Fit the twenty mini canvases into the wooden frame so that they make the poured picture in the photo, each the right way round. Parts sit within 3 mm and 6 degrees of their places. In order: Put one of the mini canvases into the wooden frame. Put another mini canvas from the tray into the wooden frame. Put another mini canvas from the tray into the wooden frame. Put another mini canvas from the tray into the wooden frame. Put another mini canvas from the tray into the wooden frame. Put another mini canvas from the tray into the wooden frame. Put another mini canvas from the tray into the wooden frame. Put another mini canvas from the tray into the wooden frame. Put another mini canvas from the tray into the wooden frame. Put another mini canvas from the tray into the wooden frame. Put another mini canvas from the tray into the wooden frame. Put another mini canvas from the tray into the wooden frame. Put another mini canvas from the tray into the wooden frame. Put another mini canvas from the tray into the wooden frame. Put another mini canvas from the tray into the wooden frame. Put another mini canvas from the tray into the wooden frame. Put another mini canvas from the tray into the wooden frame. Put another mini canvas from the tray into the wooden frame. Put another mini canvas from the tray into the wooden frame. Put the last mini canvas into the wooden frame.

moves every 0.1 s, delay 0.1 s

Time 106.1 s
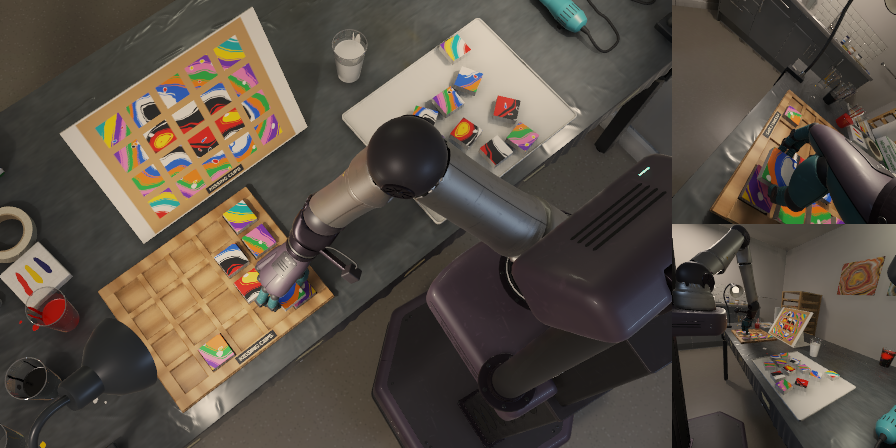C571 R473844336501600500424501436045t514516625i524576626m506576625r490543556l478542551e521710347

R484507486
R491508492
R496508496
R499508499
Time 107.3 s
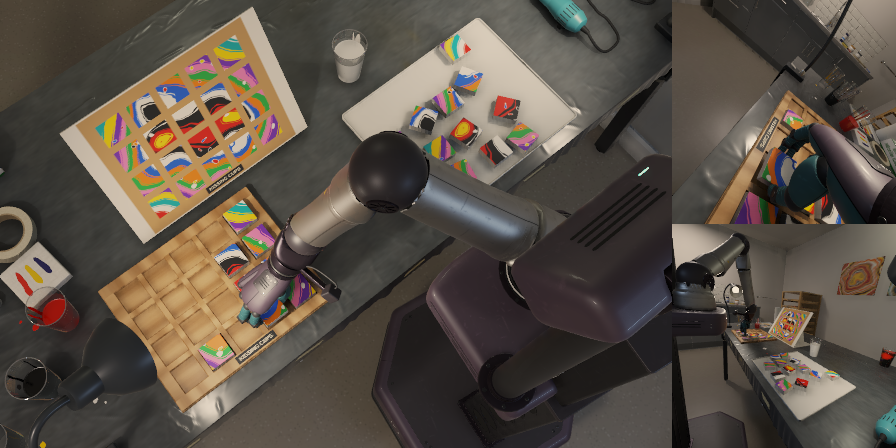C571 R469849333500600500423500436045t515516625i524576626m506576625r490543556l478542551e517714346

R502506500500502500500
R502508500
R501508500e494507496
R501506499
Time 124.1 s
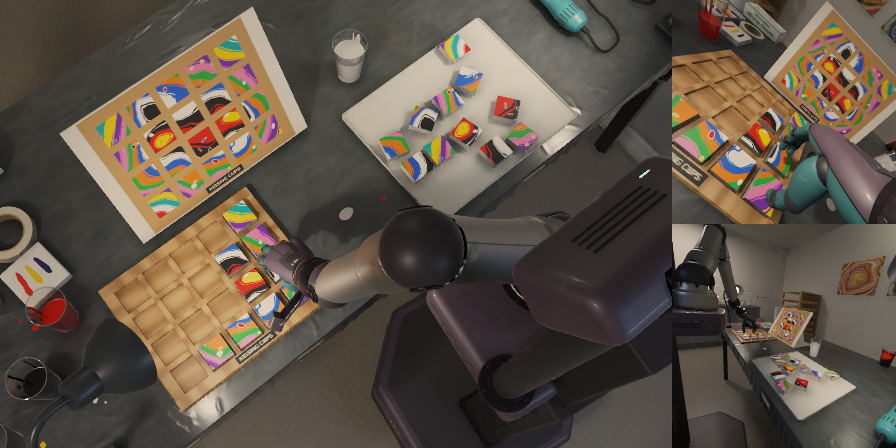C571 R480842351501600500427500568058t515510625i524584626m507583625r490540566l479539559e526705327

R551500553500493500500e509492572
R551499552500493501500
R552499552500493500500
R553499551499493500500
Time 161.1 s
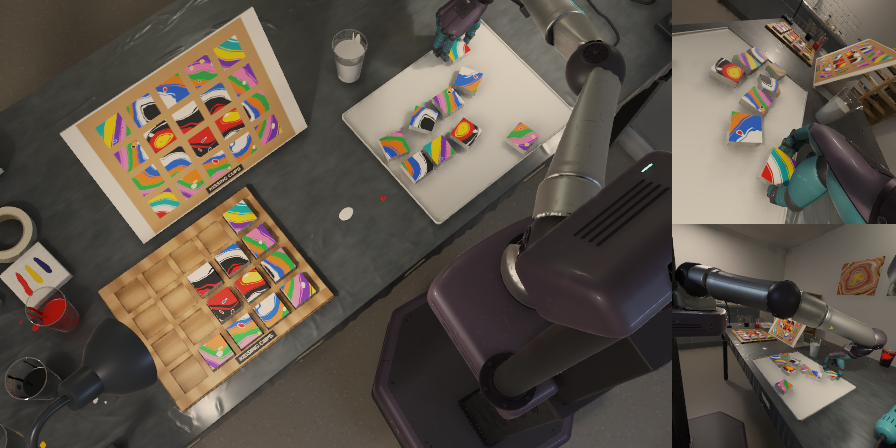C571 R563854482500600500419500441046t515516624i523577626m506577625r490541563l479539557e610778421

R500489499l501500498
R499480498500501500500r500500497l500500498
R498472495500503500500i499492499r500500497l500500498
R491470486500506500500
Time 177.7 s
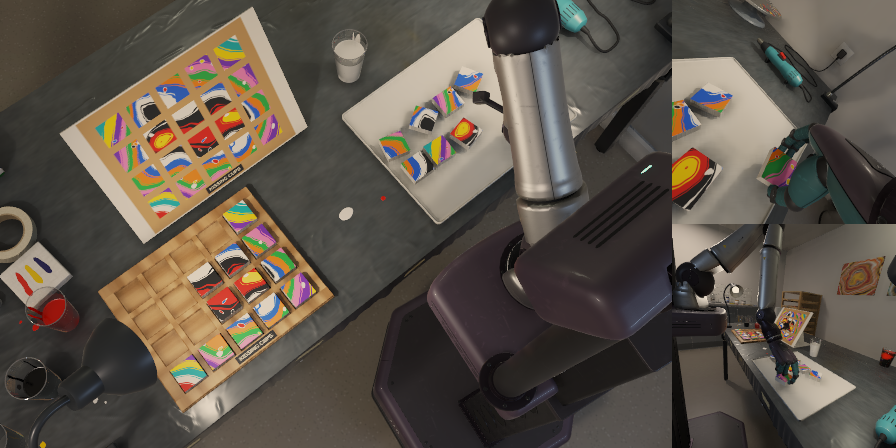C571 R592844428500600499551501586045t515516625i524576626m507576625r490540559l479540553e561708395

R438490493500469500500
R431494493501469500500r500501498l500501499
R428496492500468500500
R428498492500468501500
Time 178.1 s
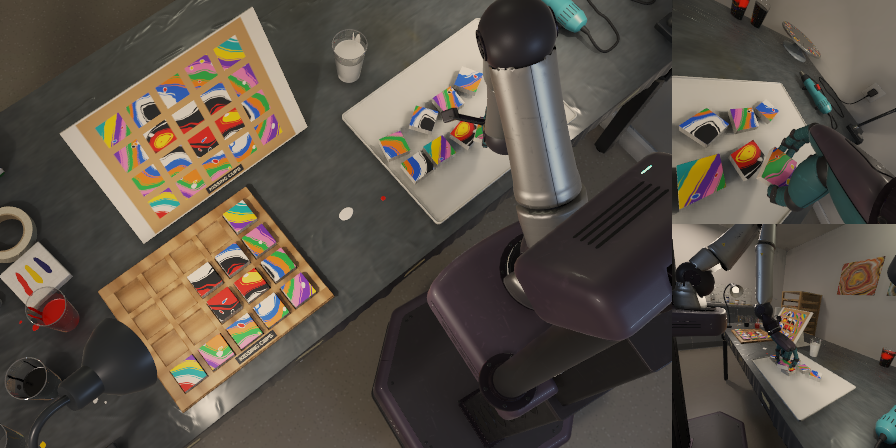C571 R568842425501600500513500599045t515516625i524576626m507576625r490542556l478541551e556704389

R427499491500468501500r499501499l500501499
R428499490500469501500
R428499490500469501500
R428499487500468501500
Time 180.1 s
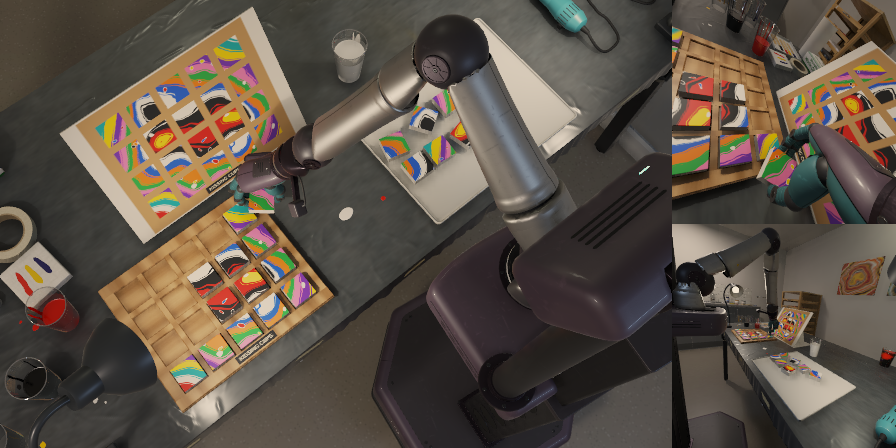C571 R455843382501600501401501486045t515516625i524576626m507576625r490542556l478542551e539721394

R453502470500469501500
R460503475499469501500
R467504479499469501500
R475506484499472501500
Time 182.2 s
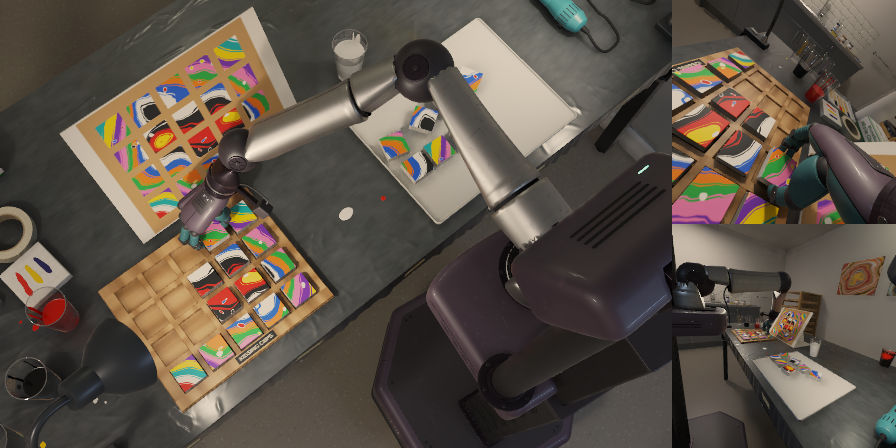C571 R438848371500600501422500437045t515516625i524576626m507576625r490542556l478542551e534757408

R501499500
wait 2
R501502499500499500500
R501506499
R501508499
R501508500
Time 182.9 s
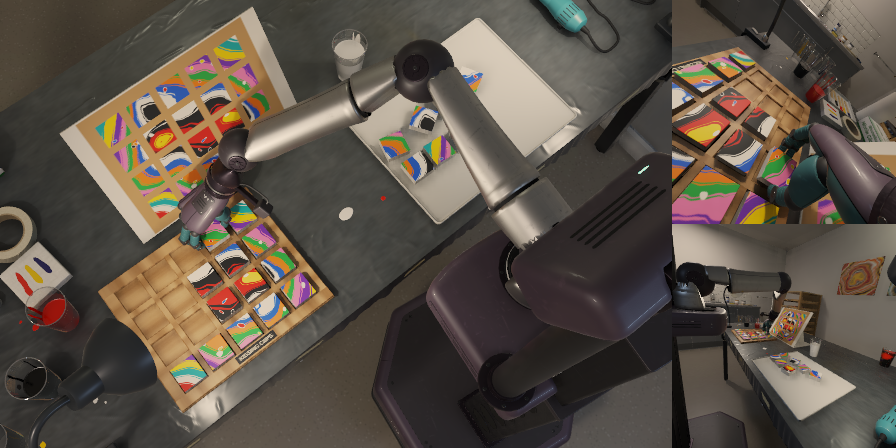C571 R438850370500600500423500436045t515516625i524576626m507576625r490542556l478542551e534758408

R501506500
R502504499
R502502499
hold
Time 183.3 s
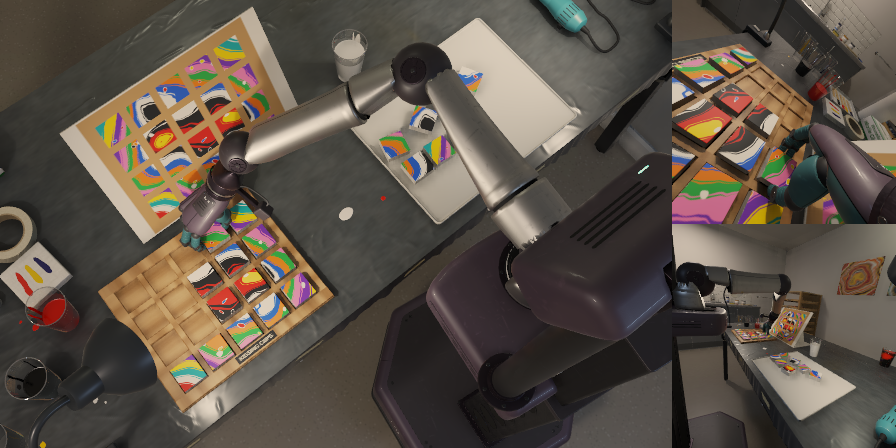C571 R438852371500600501423500436045t515516625i524576626m507576625r490542556l478542551e534760408

hold
hold
Rt500498499i500506500m500505500l501500500
Ri500507500
Rt499496499m501505500
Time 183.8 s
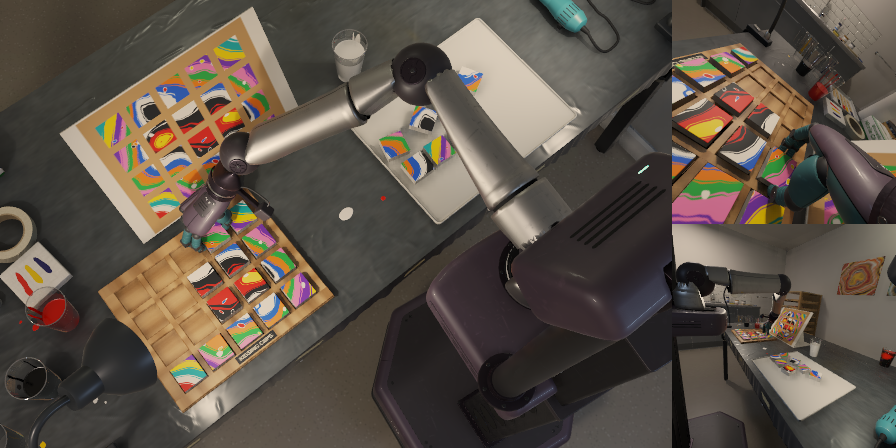C571 R438852371500600501423500436048t515515624i524578626m507578625r490542556l478542551e534760408

Ri500507500m501506500
Rt500499501i501504500
R501499500t500501501i501502500
Rt500503501
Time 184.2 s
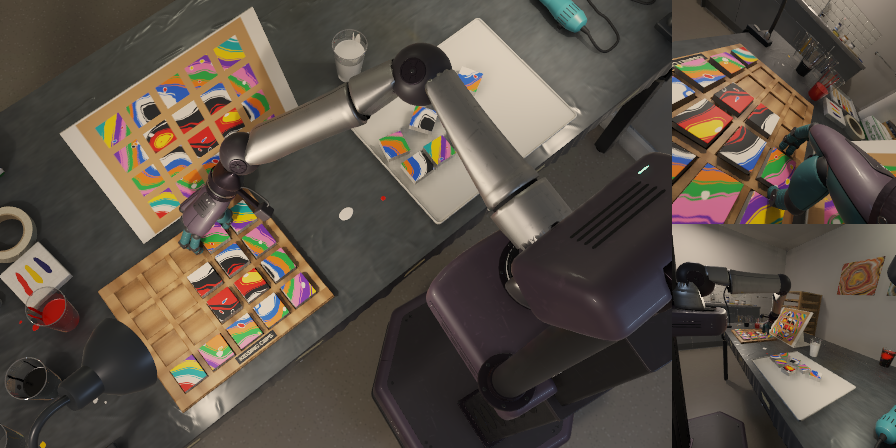C571 R438852370500600500423500436057t515513624i524586626m508585625r490542556l478542551e534760408

Rt500504501i500499500
Rt500502500
hold
Rt500500499
hold
Rt501499499
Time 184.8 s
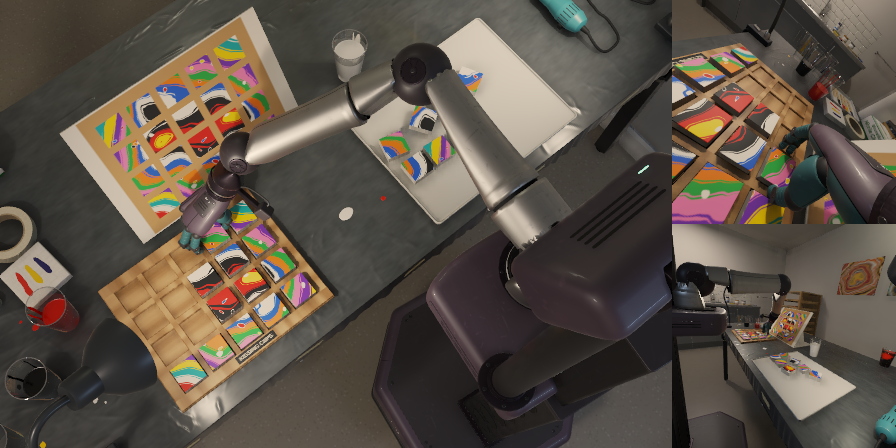C571 R438852371500600501423500436055t515515624i525585626m508585625r490542556l478542551e534760408

hold
R501498499
R501495499
R501492499t499501501
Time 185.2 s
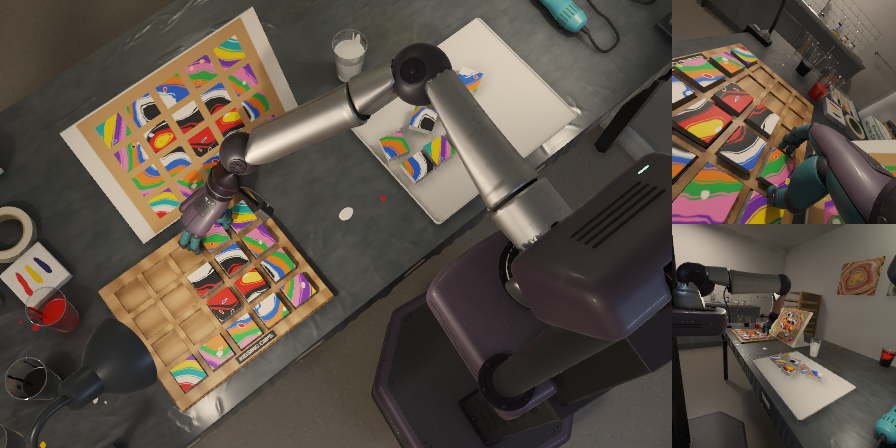C571 R438852370500600500423500436056t515514624i525585626m508585625r490542556l478542551e534759408

R500489499
R499485498
R497481497i498500500m498500500
R500479498500502500500i497500500
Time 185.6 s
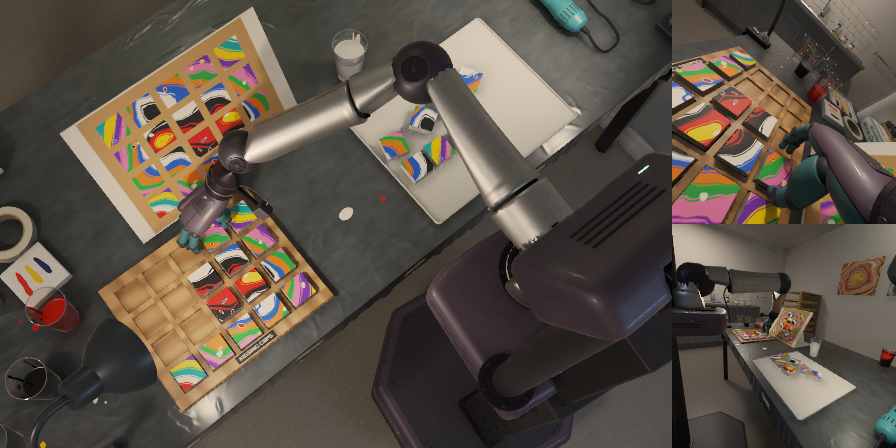C571 R438849370500600500423500436055t515515625i525585626m508585625r490542556l478542551e534757408

R507481503500507500500m498500500
R519485512500514500500m498500500
R531489520500521500500i499500500e524460504
R542493528500526500500e528451501
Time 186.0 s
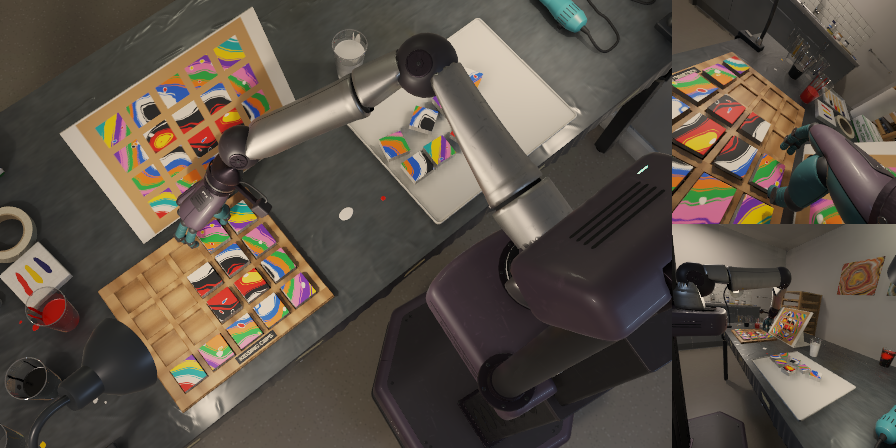C571 R440843372500600501417501444055t515515625i522585626m505585625r490542556l478542551e538747408

R551496533500528500500e529446495
R556497537500528500500e525443487
R559498539500528500500
R560498539500528500500
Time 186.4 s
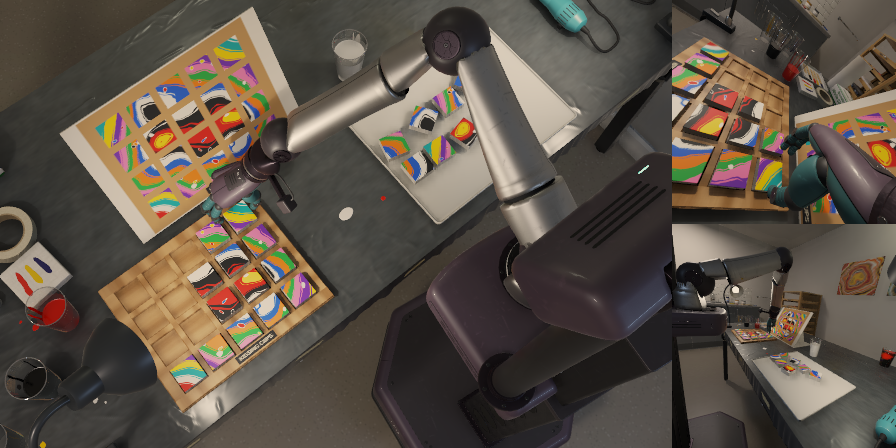C571 R459842385500600500403500476055t515515625i521585626m504585625r490542556l478542551e547728405

R560499539500529500500
R560499539500529500500
R559499540500529500500
R559499540500528500500
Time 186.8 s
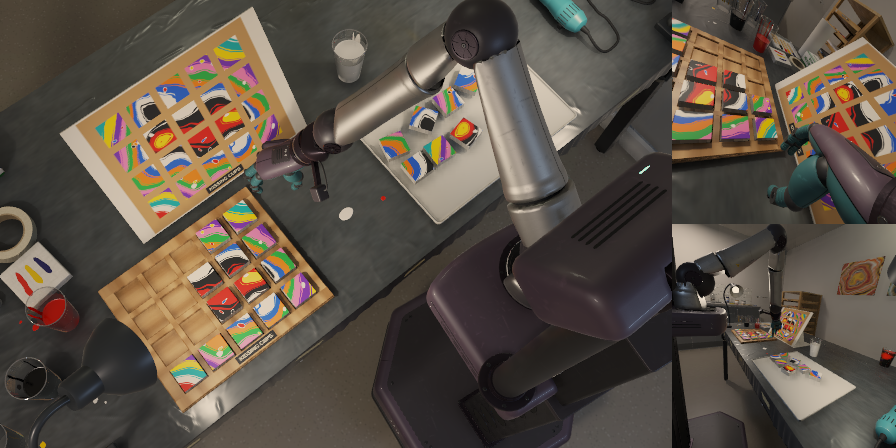C571 R476842396500600500400500505055t515515625i521585626m504585625r490542556l478542551e551714396

R559499540500528500500
R560499539500528499500
R560499540501529499500
R560499539501529499500
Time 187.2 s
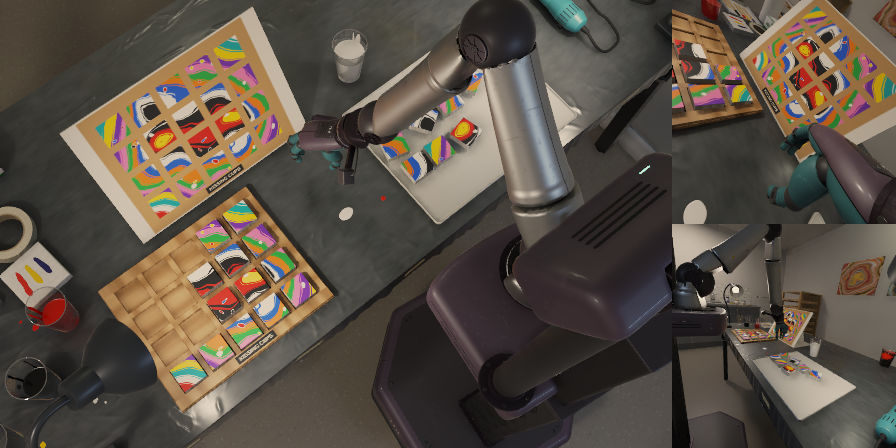C571 R497841412500600499409500541055t515515625i521585626m504585625r490542556l478542551e554708392

R559500539501528500500
R559499539500528500500
R560500539500528500500
R560499539500529499500
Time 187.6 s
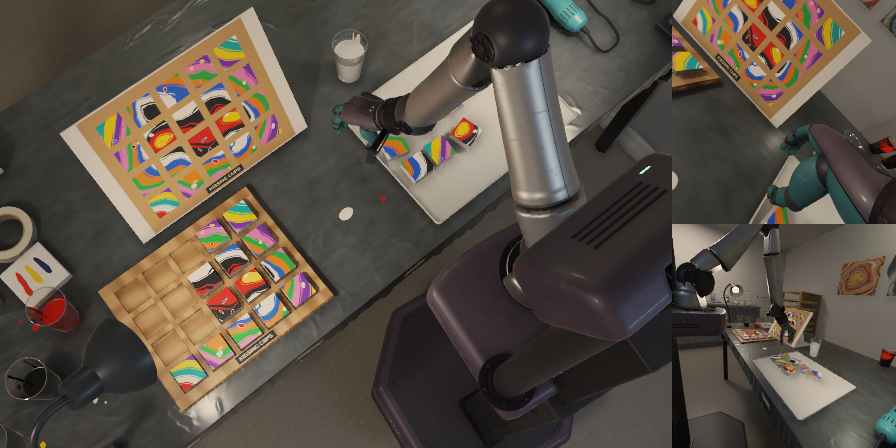C571 R516841425500600500427500568055t515515625i521585626m504585625r490542556l478542551e559706392

R560500539500529499500
R559499539501528499500
R559499539501528500500
R559500539501528500500
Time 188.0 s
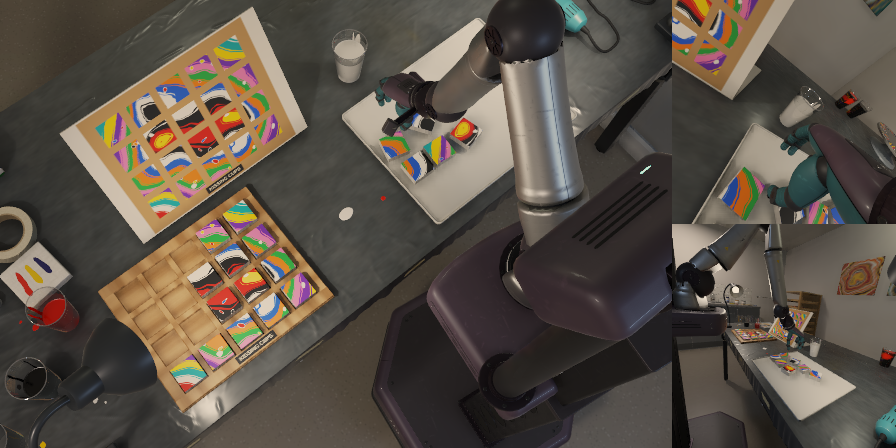C571 R536842439500600500453500588055t515515625i521585626m504585625r490542556l478542551e562705393

R559501539500529500500
R557502538500529500500
R553502534500528499500
R547503530500528499500
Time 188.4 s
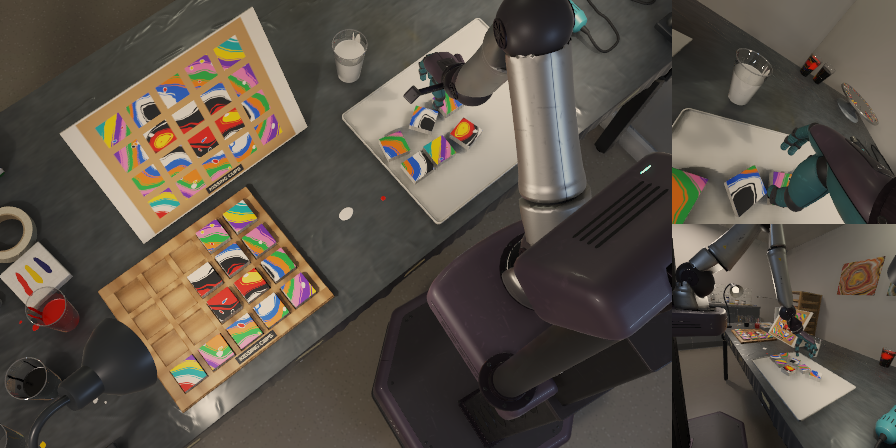C571 R552842451500600499481501598055t515515625i521585626m504585625r490542556l478542551e564707396

R541504526500528499500
R534506522500529500500
R527506518501529500500
R519507512501526499500
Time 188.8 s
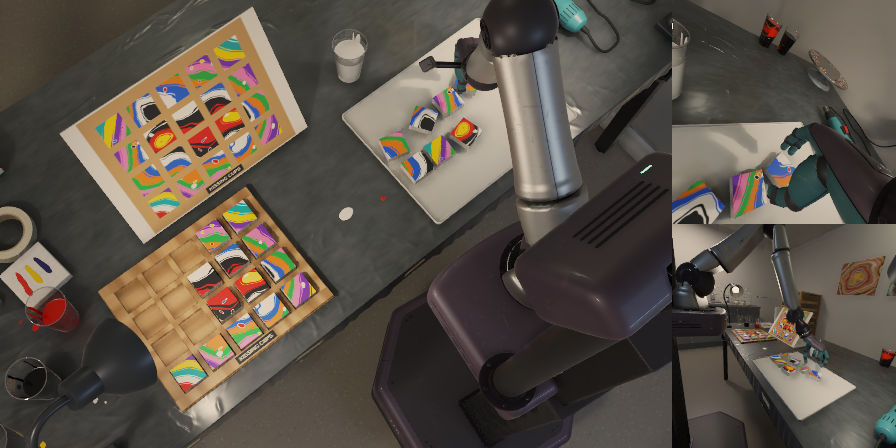C571 R567844461499600499518501598055t515515625i521585626m504585625r490542556l478542551e556712398

R511506507501520499500
R505505504501514499500
hold
hold
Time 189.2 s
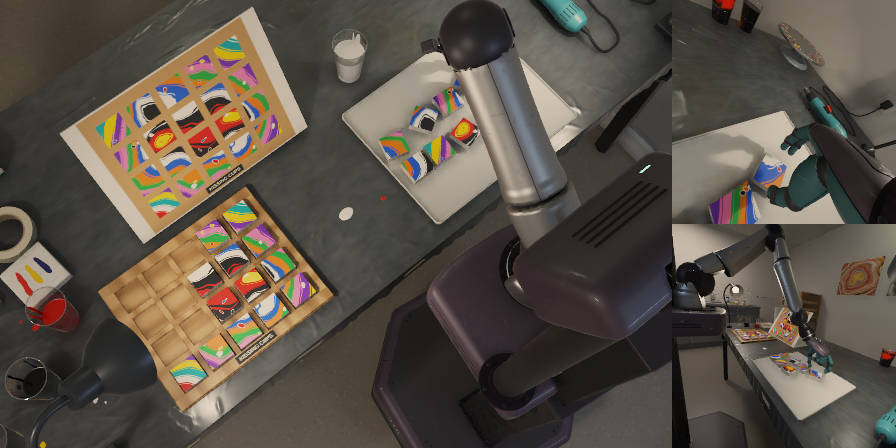C571 R570846463500600500536500593055t515515625i521585626m504585625r490542556l478542551e544718396

hold
hold
hold
hold
R501500499
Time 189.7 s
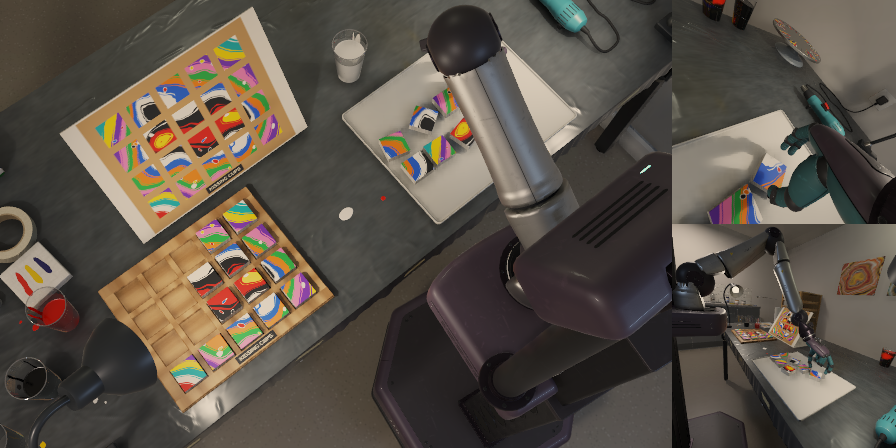C571 R570846463500600500537500593055t515515625i521585626m504585625r490542556l478542551e543718396

R501501498
hold
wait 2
R501505499t500496500i503498500m502498500r500498507l501497506
R501511499
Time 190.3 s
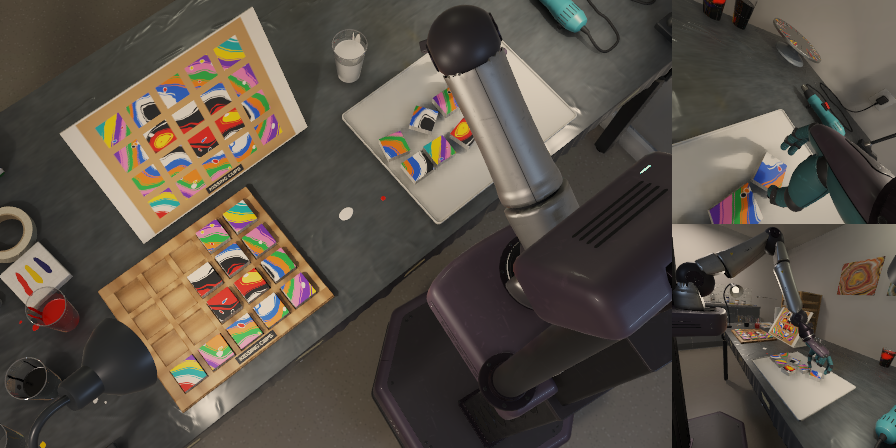C571 R570847462500600500537500593055t514514625i522585626m505585625r490542557l479541552e543719396

R501516500i502498500
R500516500
R500513500r500500502l500500502
R500510499
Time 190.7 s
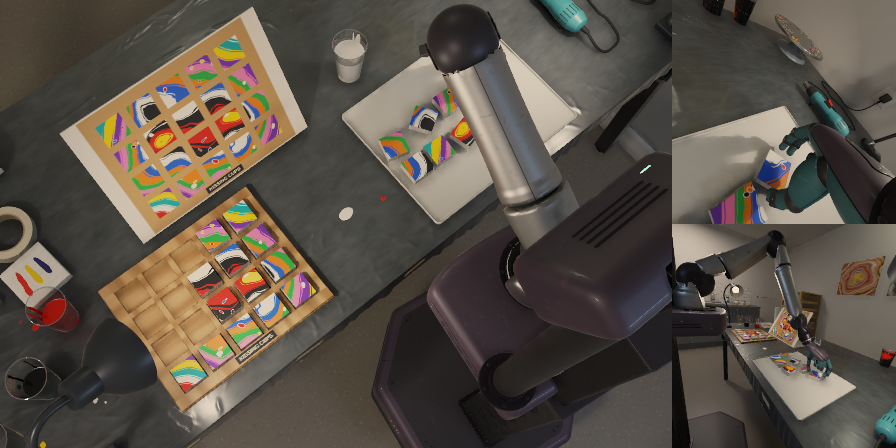C571 R570852462500600500537500593057t514511625i524583626m506583625r490540563l479539557e543723399

R501506500r500500502l500500502
R501504499r500500502l500500502
hold
R500501499
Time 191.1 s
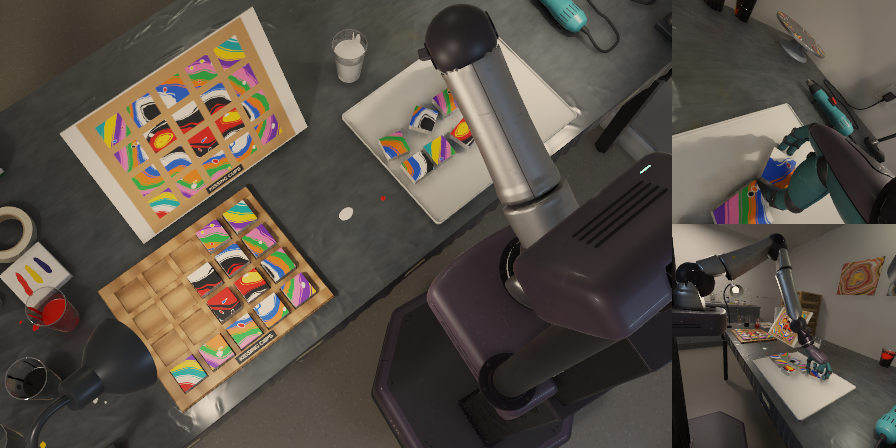C571 R570854463500600500537500593057t514511625i524583626m506583625r490540565l478539560e544724400

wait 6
R501499500
hold
hold
Rt501504500i500495500m500495500
hold
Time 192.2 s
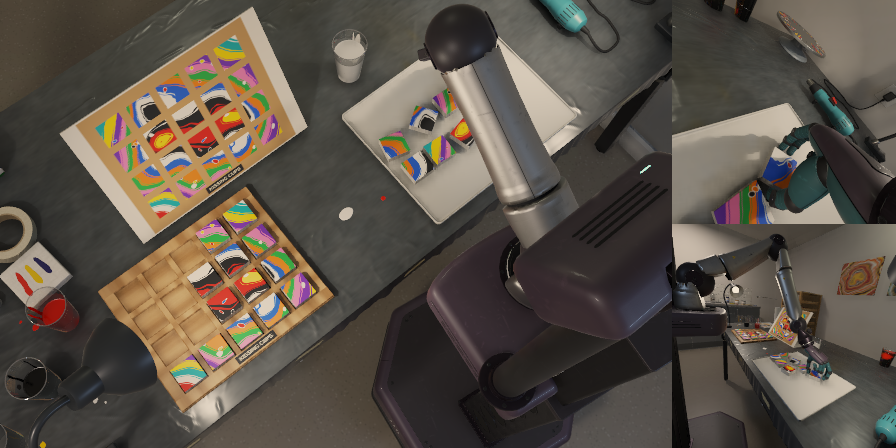C571 R570854463500600500537500593056t514512625i524582626m506582625r490540566l478539560e543724400

Ri500495500m500495500
Rt500504500i500495500m500495500
Rt500504500i500495500m500495500
Rt500500499i500499500m500499500
Rt500506499i500498499m500498499l501500499
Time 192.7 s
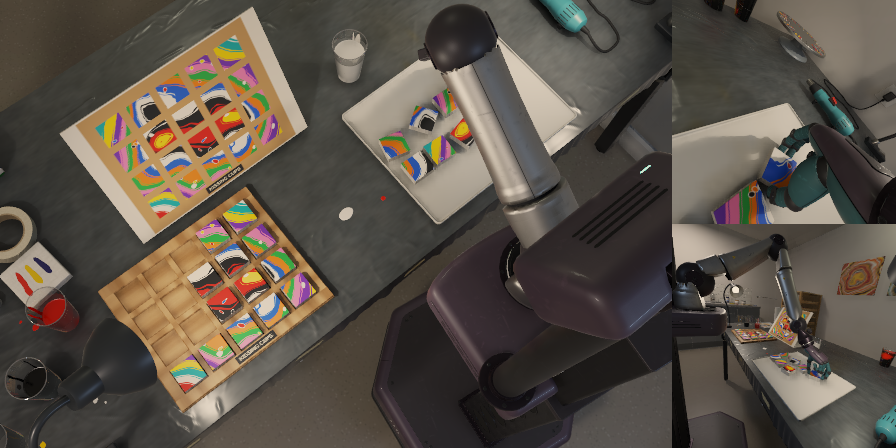C571 R570854463500600500537500593047t515514625i524576626m506577626r490540566l478539560e543724400

Rt501512498i499496499m500496498r500500497l501500497
Rt501516498i499493499m500494498
Rr500500497
R501496499i499492499m500492499r500500497l501500497
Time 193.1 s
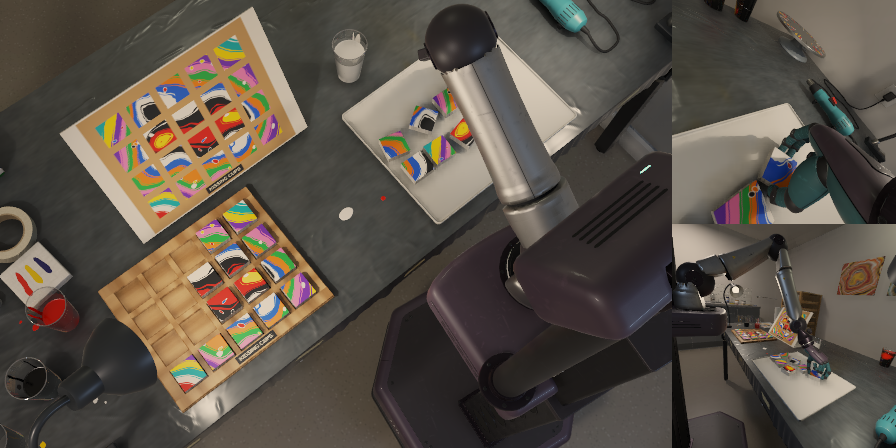C571 R570854463500600500537500593046t515516624i524577625m506577625r490540563l479539557e543724400

R501490499
R500482499500498500500r500500497
R498474498500494500500t501515498m500493498r500501497l500500498
R491471493500487500500
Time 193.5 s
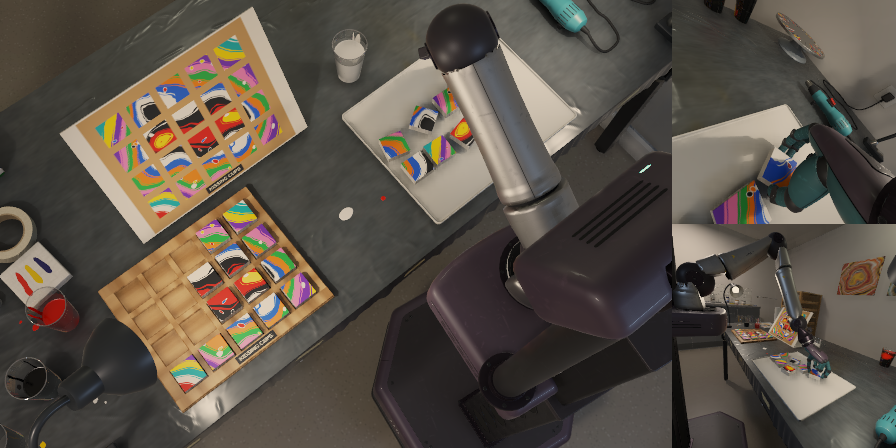C571 R569849462500600500535500594045t515516624i523576625m506576625r490540560l479539554e545720398

R479475484500481500500r500501497l500500498
R465482475499477500500
R454488468499476500500
R449493465500475500500r500501499l500501499
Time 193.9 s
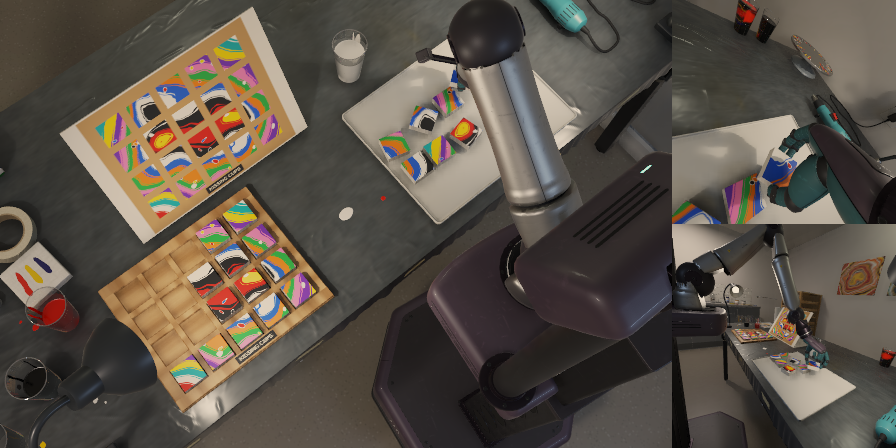C571 R562843457501600500516500599045t515516624i523576625m506576625r490541557l479539552e551710393

R446496463500475501500
R446498462500475501500
R446499462500475501500r499501499l500501499
R446499462500474501500
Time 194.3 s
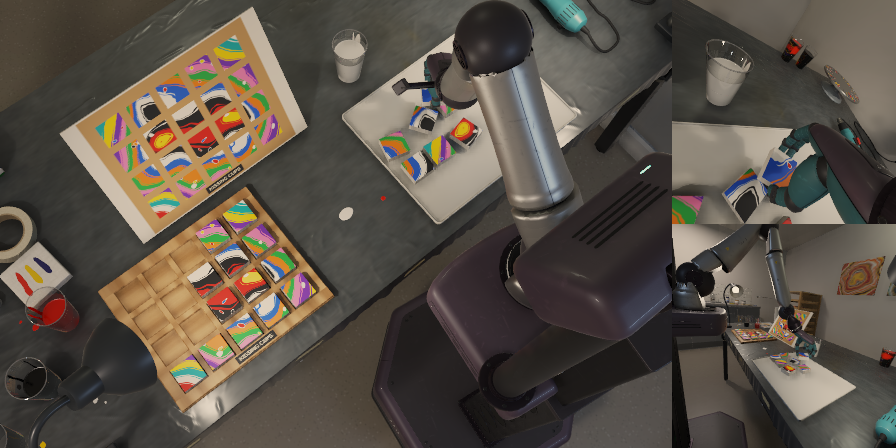C571 R544842445501600500487500599045t515516624i523576625m506576625r490542557l478540552e550707388

R446499462500474501500
R446499461499475500500
R446499462499475500500
R446499462500475500500
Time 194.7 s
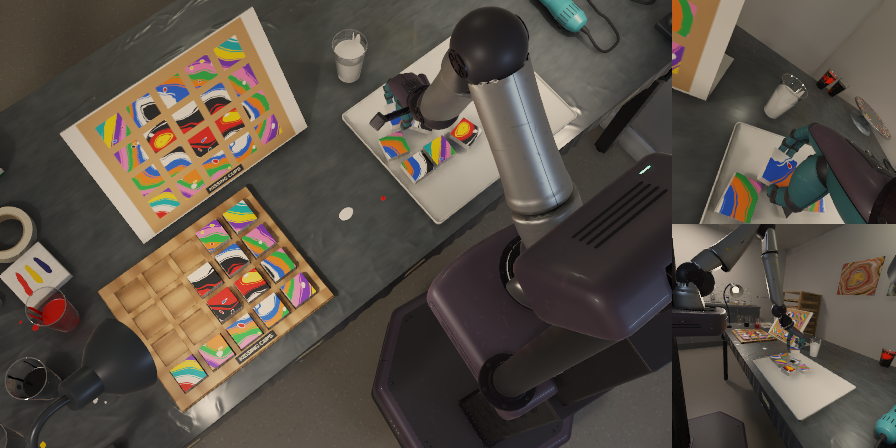C571 R524842430501600500456501590045t515516624i523576625m506576625r489542556l478541551e547705384

R446499462500475501500
R446499462500475501500
R446500462500475501500
R446500462500474500500
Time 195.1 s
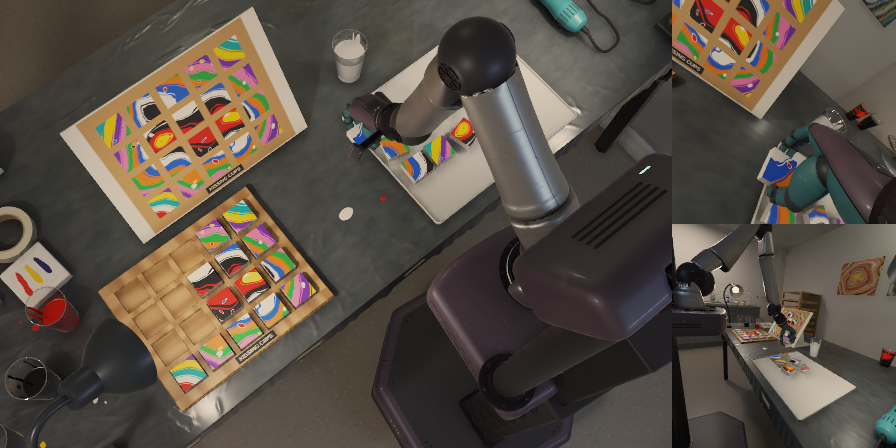C571 R508842419501600500434500575045t515516624i523576625m506576625r489542556l478541551e543705381

R446499462500474500500
R447499462500475500500
R447499462499475501500
R447499462499475501500
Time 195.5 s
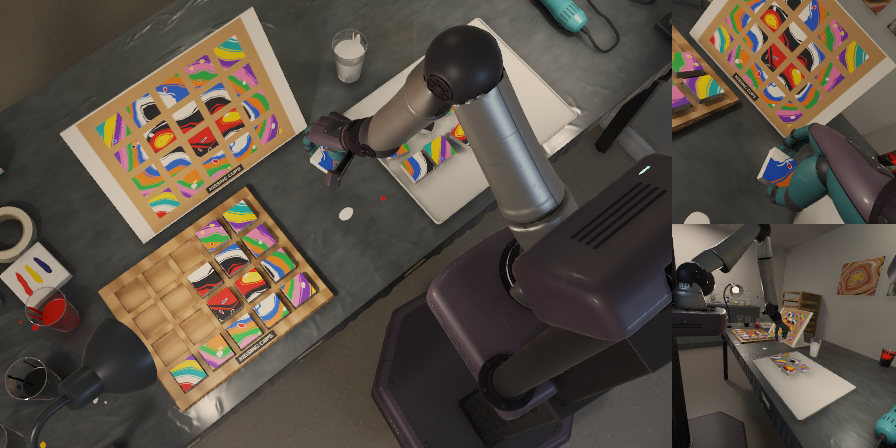C571 R490842406501600501415501553045t515516624i523576625m506576625r489542556l478541551e539707379

R447499463499475501500
R447499462500475500500
R447499462500475500500
R446499462500475501500
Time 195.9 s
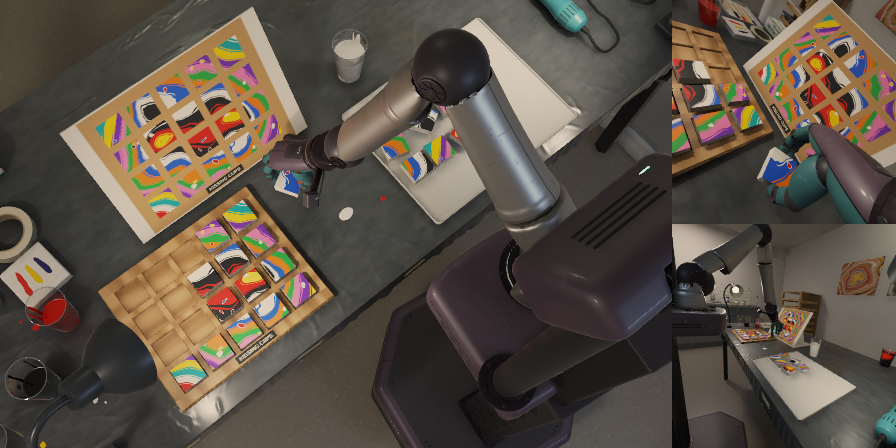C571 R472842393501600500404501526045t515516624i523576625m506576625r489542556l478541551e536711381

R447499462500475501500
R447499463500475501500
R447499463500475501500
R448500464499475501500
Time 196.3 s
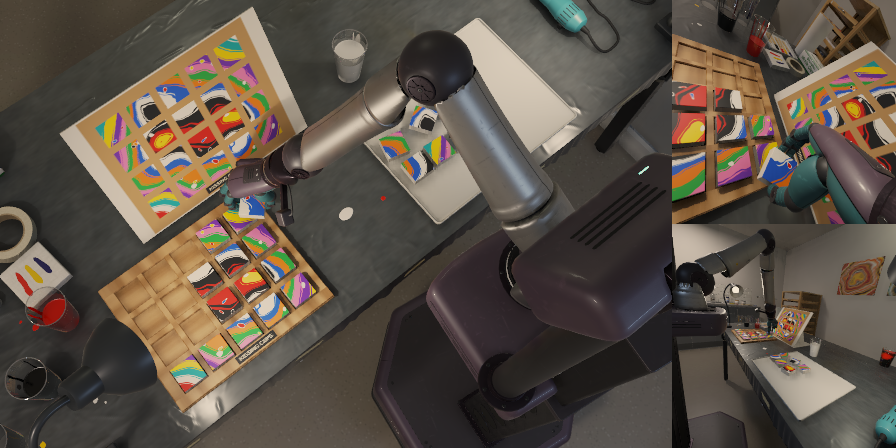C571 R454842380501600501400501497045t515516624i523576625m506576625r489542556l478541551e532720387

R449501465499475501500
R453502467499475501500
R458502471500475501500
R465503475500475501500
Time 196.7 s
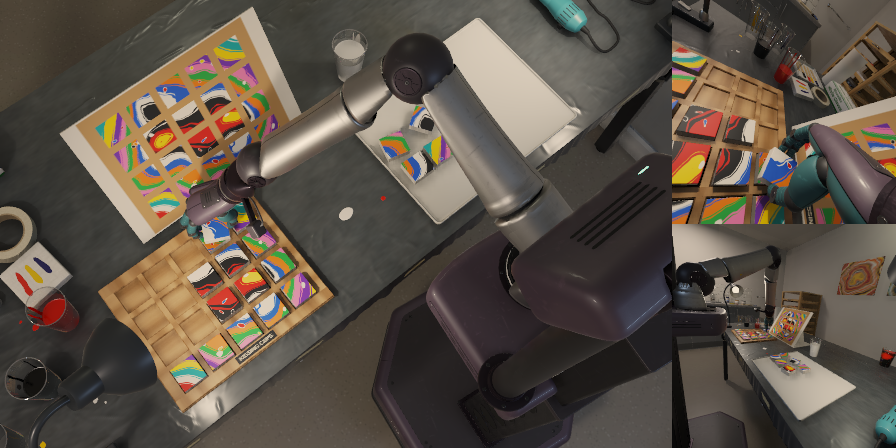C571 R437843368501600500405501468045t515516624i523576625m506576625r489542556l478541551e527736395

R471505479500475501500
R478506484499477500500
R485508488499482500500
R491508493500488500500t500515498i500493499r500501500l500501500
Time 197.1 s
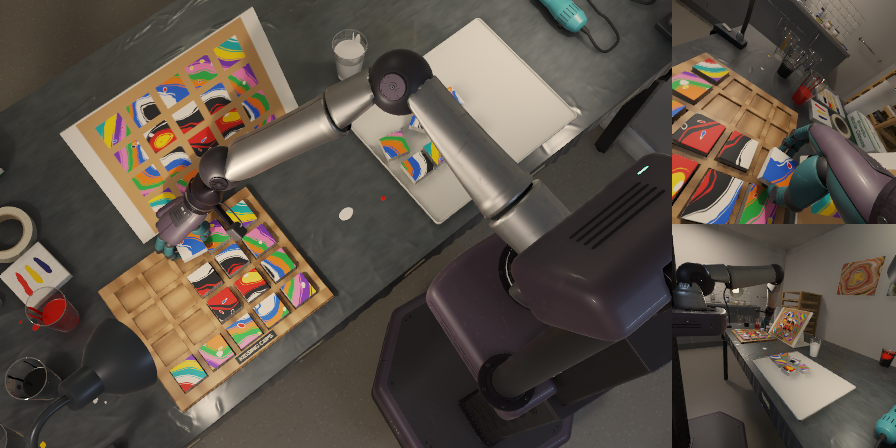C571 R427845362501600500418501443045t515516624i523576625m506576625r489542556l478541551e523752397

R497509496500494501500
R500507498
R501505499
R501503500
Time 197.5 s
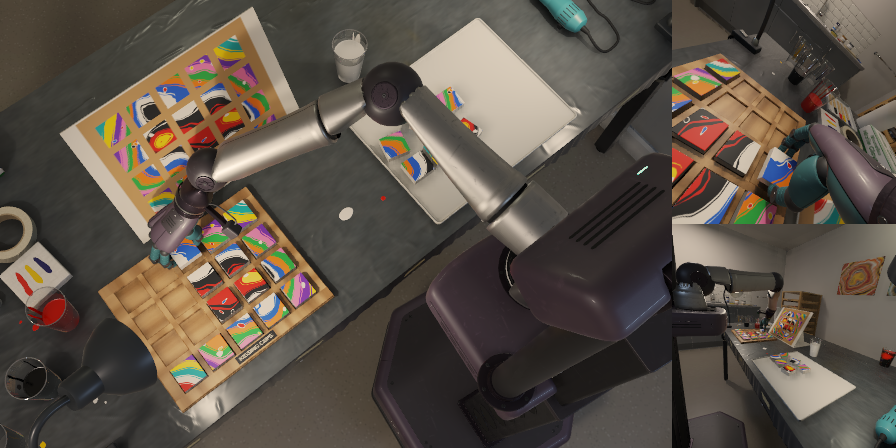C571 R425848360500600500422500437045t515516624i524576625m506576625r490543556l478542551e522757397

hold
hold
hold
hold
hold
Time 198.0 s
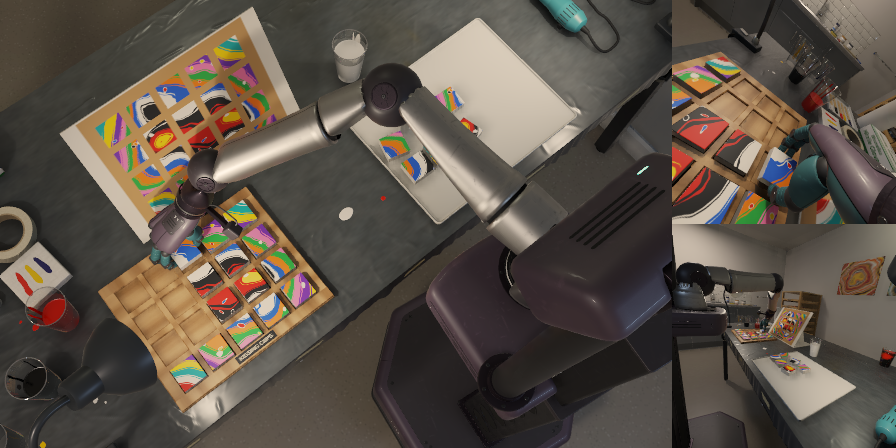C571 R425849360500600500422500437045t515516624i524576625m506576625r490543556l478542551e522757397

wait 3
R502502499
R503505499
R503508499
R502508499
R501506499
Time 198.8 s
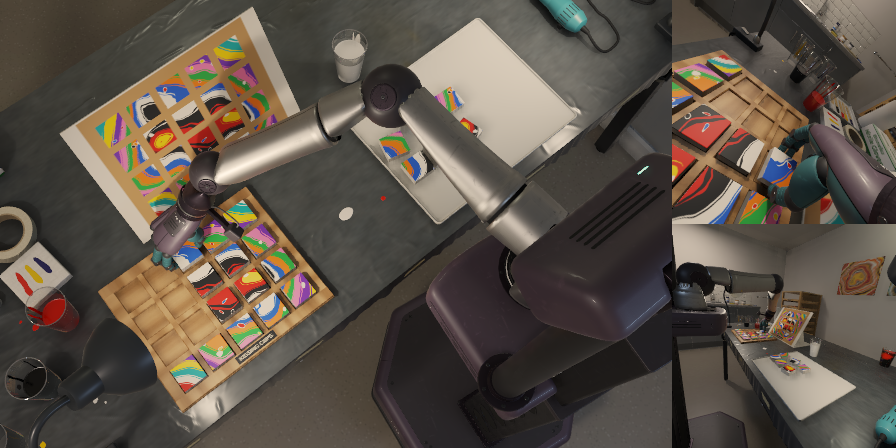C571 R426851360500600500422500437045t515516624i524576625m506576625r490543556l478542551e522758397

R501504499
hold
Rt502515498m499492498
hold
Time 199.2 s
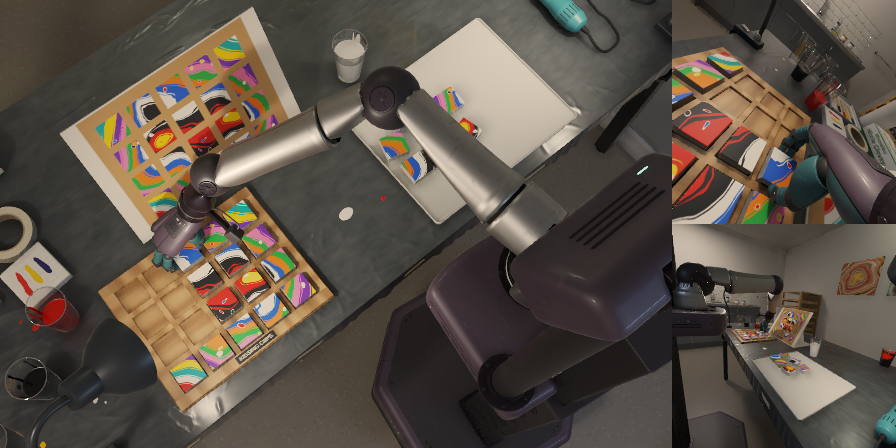C571 R425852360500600500422500437045t515516624i524576625m506576625r490543556l478542551e521759397

hold
Rt499494499i500507500m501505500
Rt498490499
Rt498489499m502506500
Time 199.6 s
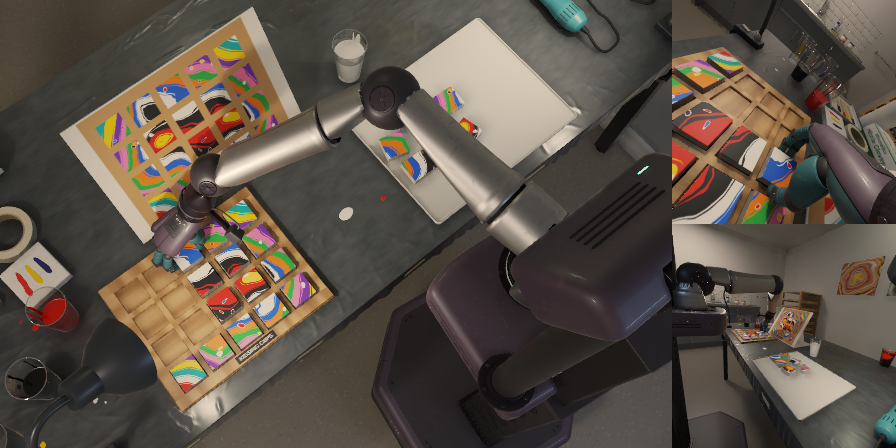C571 R426852360500600500422500437052t515513624i524581625m507579625r490543556l478542551e521759397

Rt498491500i500507500m501506500
R502499501t498491500i501504500m500505500
Rt499495500i501502500
Rt499498500
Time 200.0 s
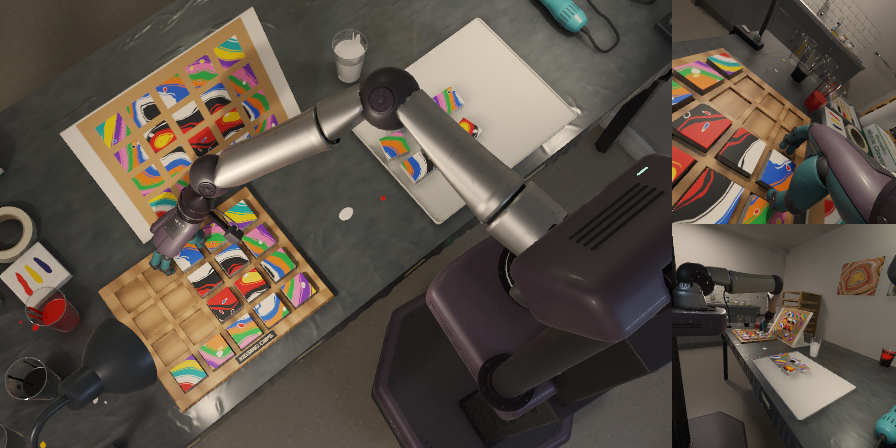C571 R425852359500600500422500437060t514511624i525586625m507585625r490543556l478542551e521759397

Rt500500501i500499500
Rt500502501
Rt501502500
hold
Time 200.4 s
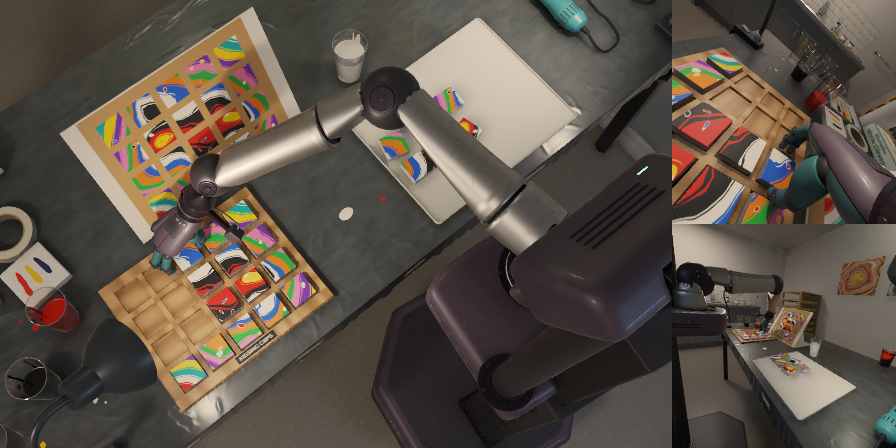C571 R426852360500600500422500437057t514514624i525585625m507586625r490543556l478542551e522759397

Rt501499499
Rt501498499
Rt501496499
R501498499
R501495499t501496500
R501492499t501497501
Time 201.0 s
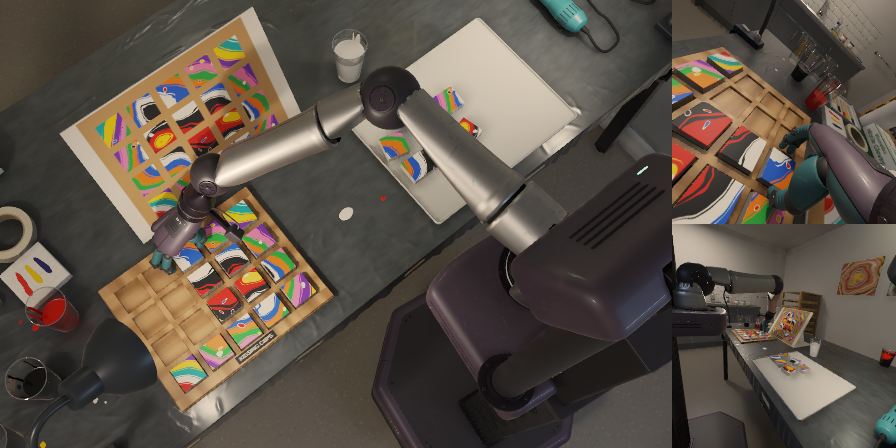C571 R425852360500600500422500437058t515512623i525585625m507586625r490543556l478542551e521759397

R501489499t501499502
R499485498t501501502
R497481497t500501501
R500479498500501500500t499502500i498500500m499500500
